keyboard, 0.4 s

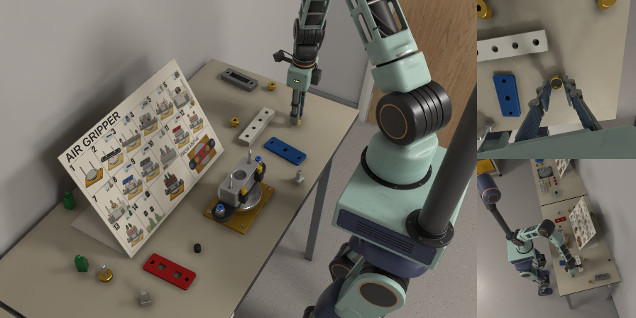R 188 1016 1173, 0 100 0, 39 0 92, 29. Base. Camera 1054, 1 72 69, 100 -1 0

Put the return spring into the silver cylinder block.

> a3 r16 s5 q1 x6
